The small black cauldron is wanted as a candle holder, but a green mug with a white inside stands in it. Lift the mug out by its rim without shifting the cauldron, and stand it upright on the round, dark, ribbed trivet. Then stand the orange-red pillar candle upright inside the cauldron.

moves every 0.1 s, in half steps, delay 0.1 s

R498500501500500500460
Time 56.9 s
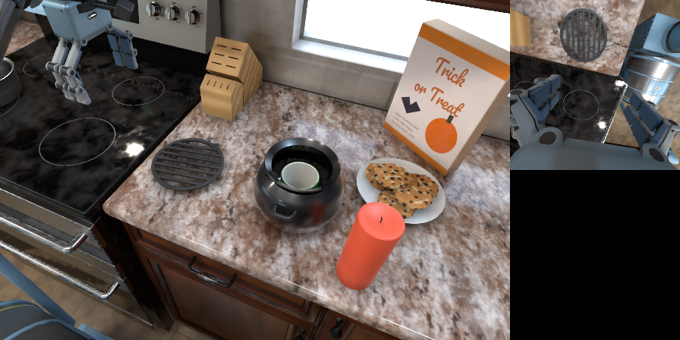C546 R428588388499600500459499409120

R509500498500498500460
R524502494498494500460
R549502487498488501460
R571504481496480501460
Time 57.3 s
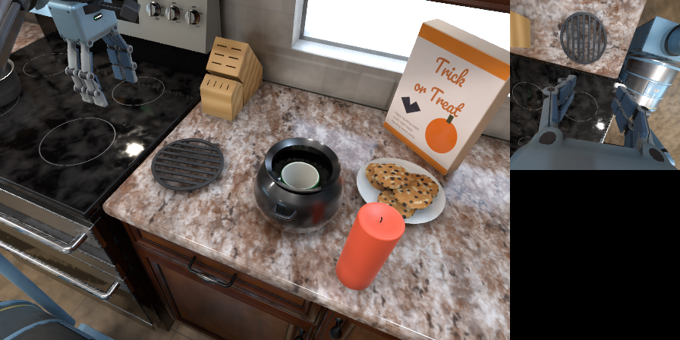C546 R434588387499600499464498407063

R589506473496476501460
R594506472494476500481
R598504471494476499500
R600504472494474499500
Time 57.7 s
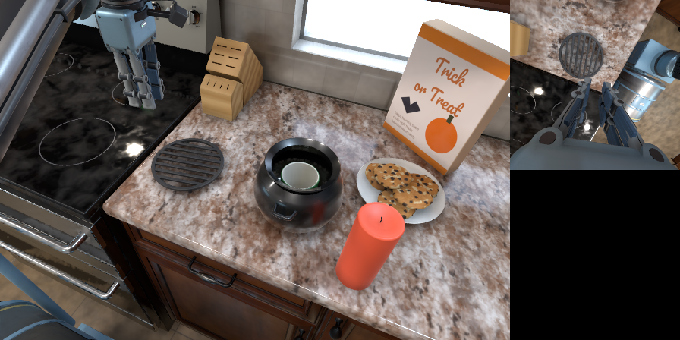C546 R454590381498600495481495402022

R600506470494474499500
R600506472494474499500
R600506472494474499500
R600506472493474496500
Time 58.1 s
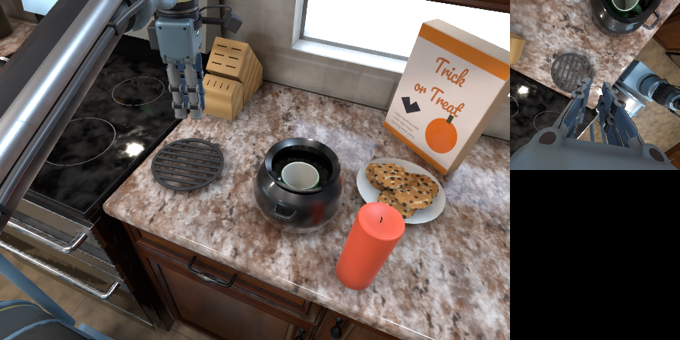C546 R476591374499600491500491400022

R600506472493474496500
R600504472493474496500
R602504472495474497500
R600506472495472497500
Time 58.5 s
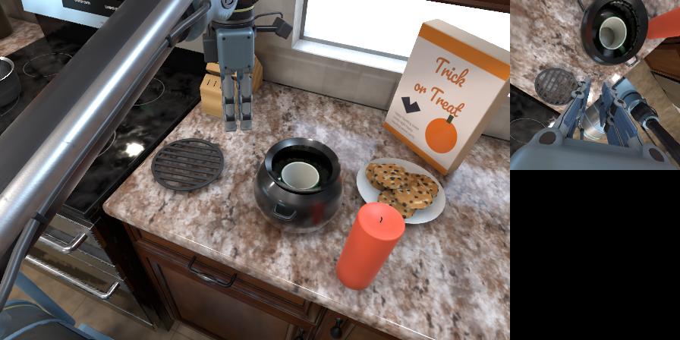C546 R495592369501599488516488402022

R602506472493472496500
R602506472493474496500
R591516475495478497500
R573534479495480495500
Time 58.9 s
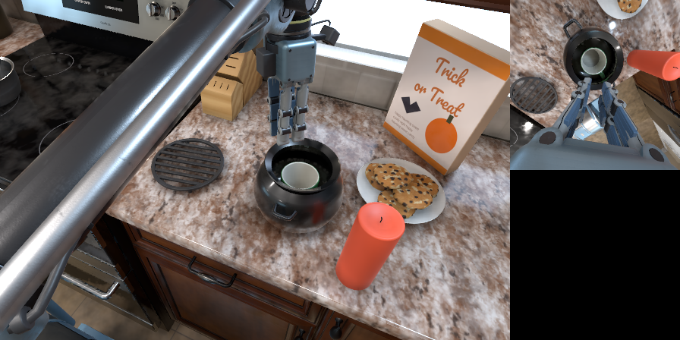C546 R518595362505599485536484408022

R549542487497486495500
R523538498
R506526501
hold
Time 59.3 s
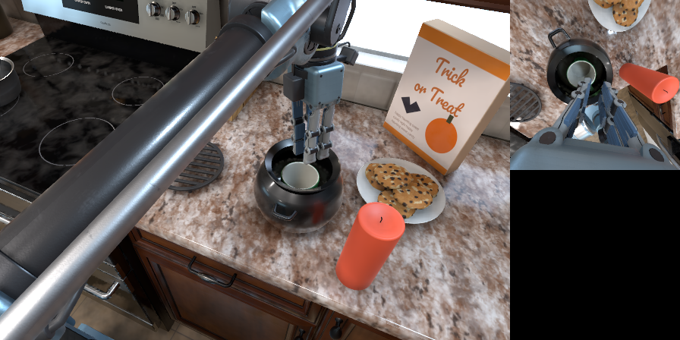C546 R525603360508598484542482411022

hold
hold
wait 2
R495498503
hold
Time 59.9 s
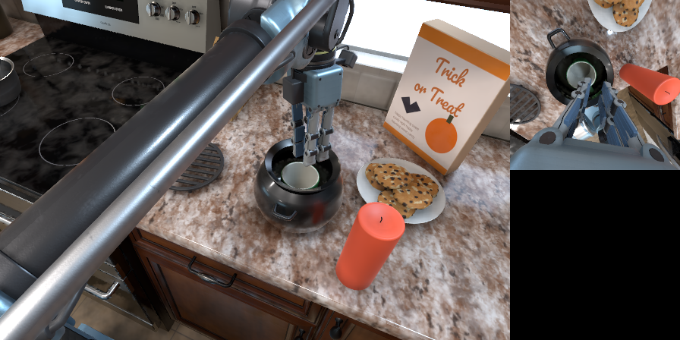C546 R525603360508598484542482411022

hold
hold
R497514503496498499500
R499534504492498498500
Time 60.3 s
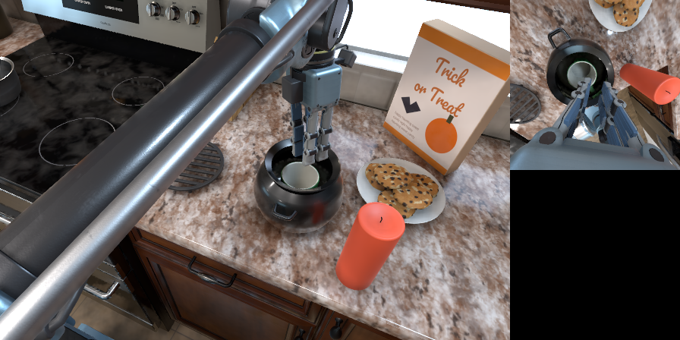C546 R525604360508598483542481411022

R501556504489498495500
R502570500489496495500
R501568496
R502556492
